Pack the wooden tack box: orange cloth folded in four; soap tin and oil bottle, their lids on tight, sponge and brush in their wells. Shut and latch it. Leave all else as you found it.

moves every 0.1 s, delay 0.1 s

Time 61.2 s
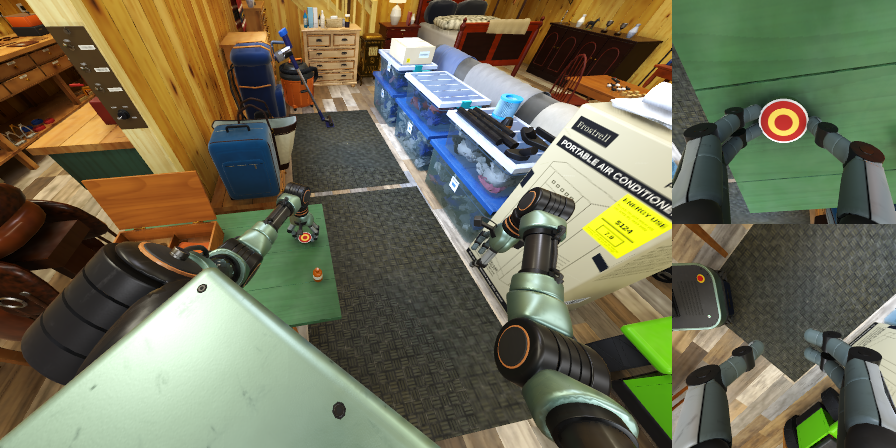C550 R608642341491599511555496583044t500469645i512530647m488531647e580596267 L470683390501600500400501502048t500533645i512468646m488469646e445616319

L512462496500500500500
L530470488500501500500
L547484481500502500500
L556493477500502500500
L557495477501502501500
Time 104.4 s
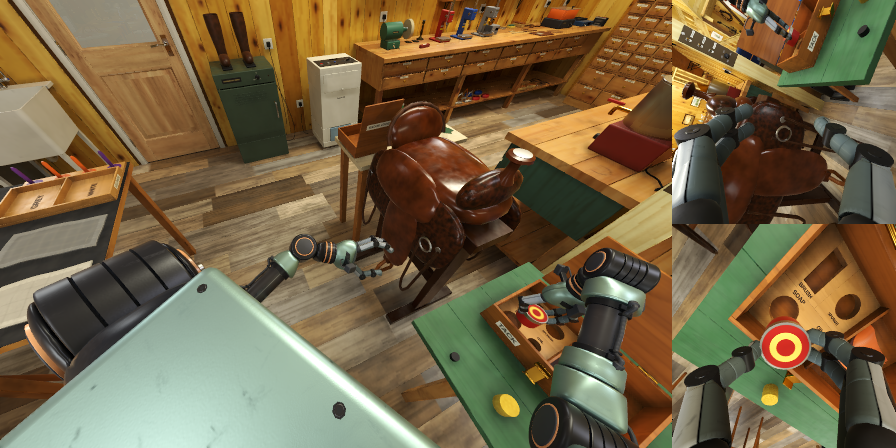C550 R636654300501600500596499472045t500469644i512532646m488531646e588613238 L534642333596529502475585454067t500543645i512458647m488459647e427627270

R503503508
R506510515
R504521512
R501531505
R500531500
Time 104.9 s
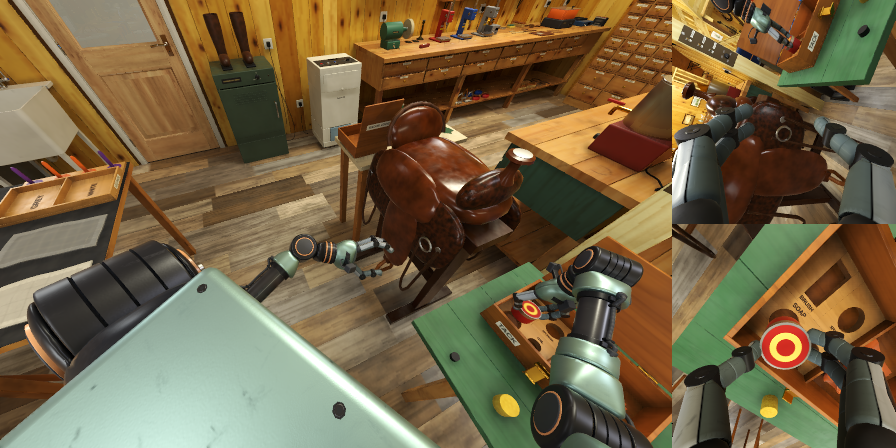C550 R637662305501600499596499472045t500469644i512532646m488531646e589609241 L534642333596529502475585453067t500543645i512458647m488459647e427627270

R500526499
R499518498
R499510499
R500504499
R500500499
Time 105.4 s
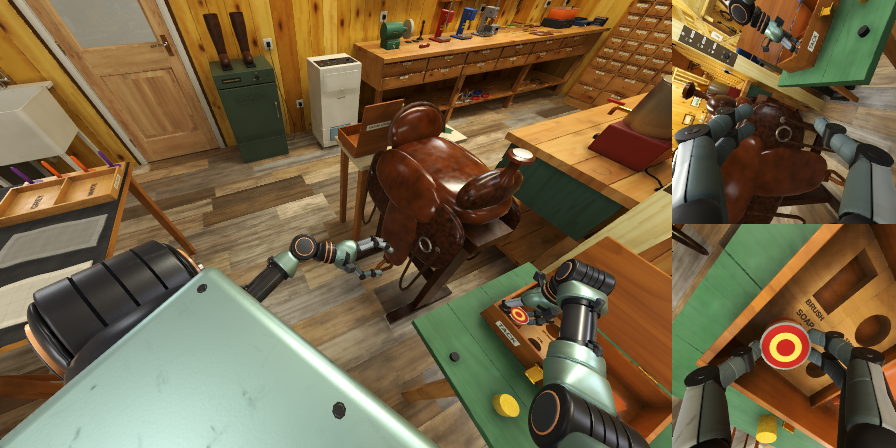C550 R637673305501600499596499472045t500469644i512532646m488531646e588610242 L534642333596529502475585454067t500543645i512458647m488459647e427627270

hold
hold
R500504499
R499509499
R499507499
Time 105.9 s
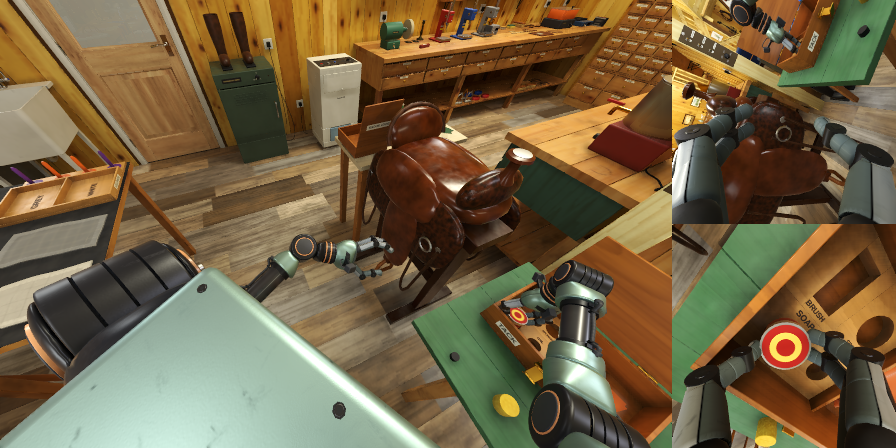C550 R638675305501600500596499472045t500469644i512532646m488530646e589610242 L534642333596529502475585454067t500543645i512458647m488459647e427627270

hold
hold
Rt500516496i500485497m500487497
Rt500499500i500499500m500499500
Rt500499500i500501500m500501500
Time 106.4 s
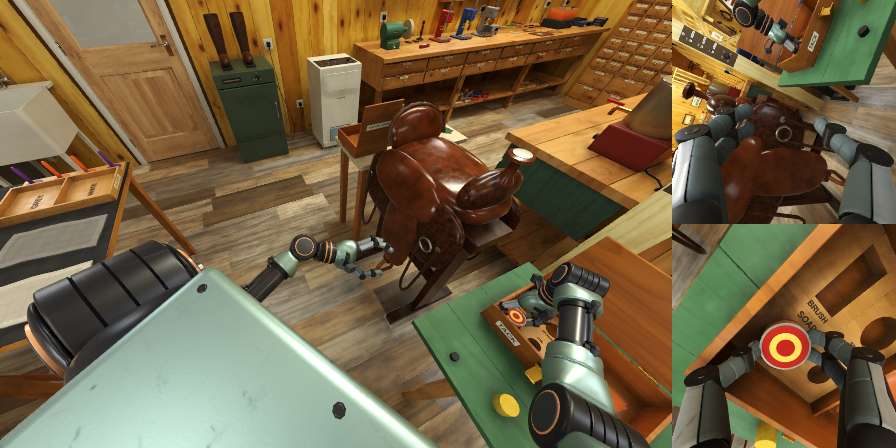C550 R638676305501600500596499472046t500469645i512532646m488531646e589610242 L534642333596529502475585454067t500543645i512458647m488459647e428627271

Rt500498500i500503500m500503500
Ri500502500m500502500
hold
hold
Rt500501500i500499500
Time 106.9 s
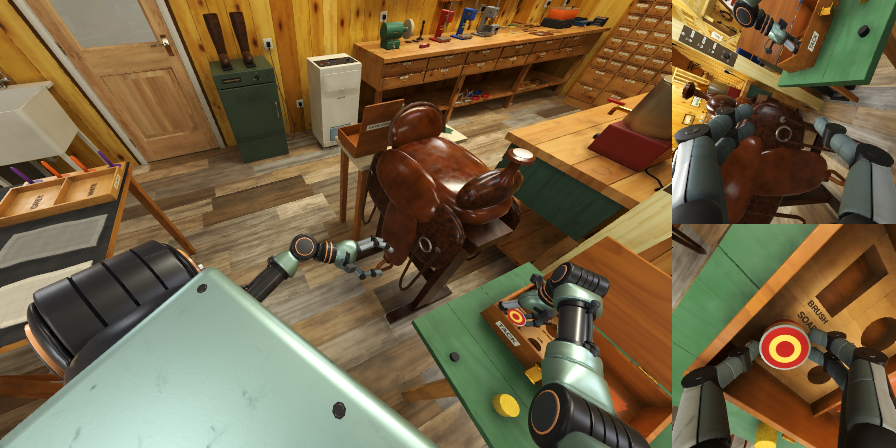C550 R637676305501600500596499472051t500466645i512535646m488533646e589610242 L534642333596529502475585454067t500543645i512458647m488459647e428627270

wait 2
R500490499t500501499
R500479499
R500467499
R499462499501499499500t500499500
R497466499509497498500t500498501m500501500
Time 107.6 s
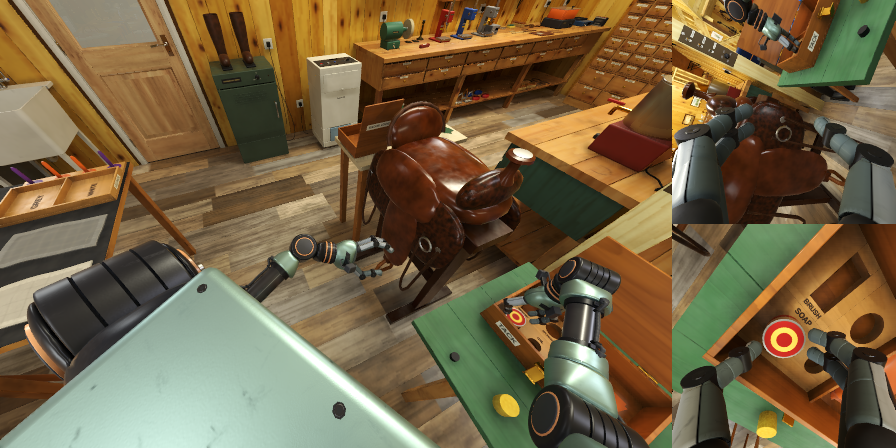C550 R637668305501600500596499472050t500467644i512534646m488534646e588610241 L534642333596529502475585454067t500543645i512458647m488459647e427627270

R495475498518494497500i500501500
R493483496525491496500
R491492496533488495500t500499501
R489498497538486495500
R489500498539486495500
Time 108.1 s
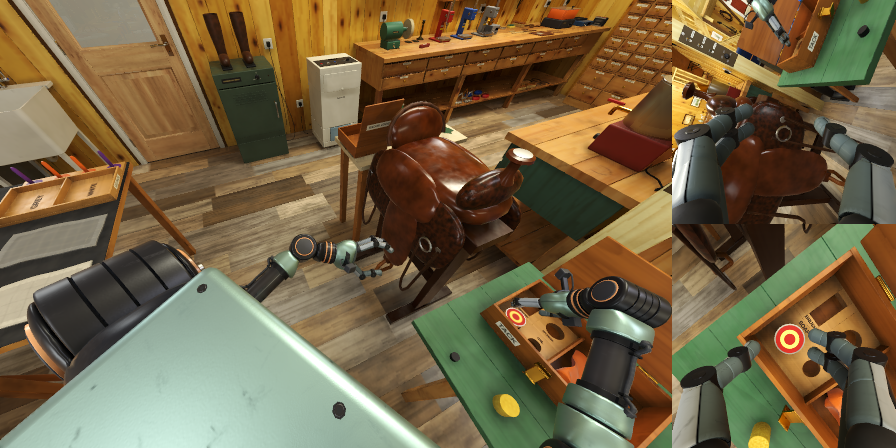C550 R635656305506593537599500485053t500465645i512535646m488534646e586621221 L534642333596529502475585453067t500543645i512458647m488459647e427627270

R489501498537487495500
R491501498533489495500
R494501499529491495500
R496502499524493496500
R497501499517495498500
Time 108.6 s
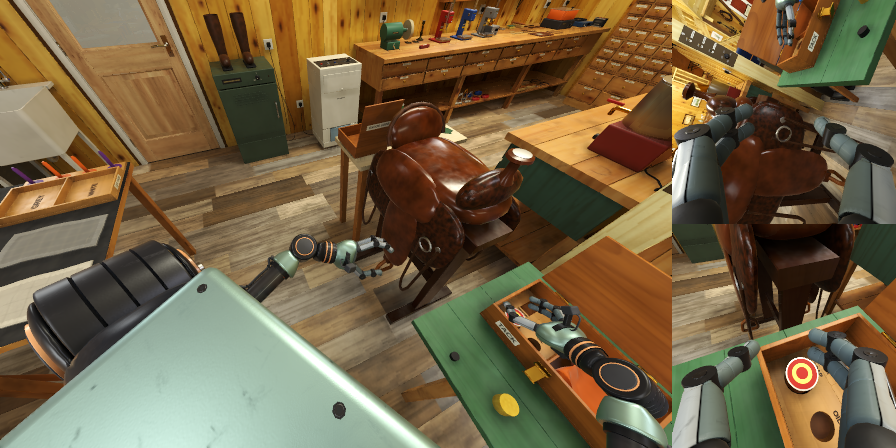C550 R629655306498552585600493507054t500464646i512535646m488534646e584625191 L534642334596529502475585454067t500543645i512458647m488459647e428628271

R498500499509497499500
hold
hold
hold
B499498498
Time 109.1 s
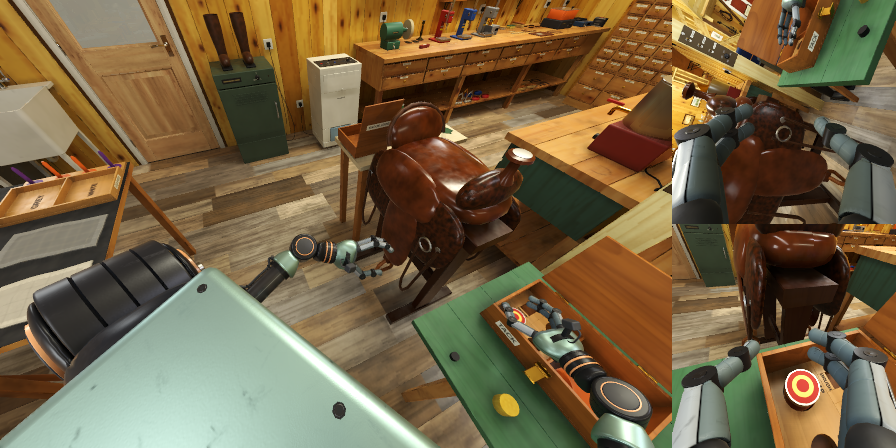C550 R629656306495538592599489510054t500464646i512535646m488534646e584625189 L534642334596529502475585454067t500543645i512458647m488459647e428628271

B496492493
B492483485
B488473478
B483464470
B479457463
